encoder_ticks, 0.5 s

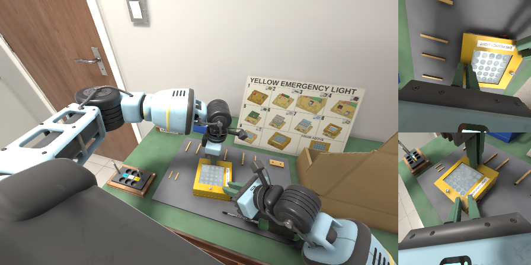R joints 54 22 -60 116 -136 62 4, 405 72 954, 28 72 -64, 94 -35 0, 16. L joints 101 35 -95 97 -95 83 -16, 489 160 951, 1 0 -100, -98 -20 -1, 8. Torso joints 485. Base. Camera 130 38 1416, 67 35 -66, 46 -89 0
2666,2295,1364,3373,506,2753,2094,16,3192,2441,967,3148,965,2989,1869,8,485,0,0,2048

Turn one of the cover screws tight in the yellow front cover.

2664,2293,1359,3365,506,2754,2092,16,3197,2438,961,3142,970,2989,1125,0,485,0,0,2048
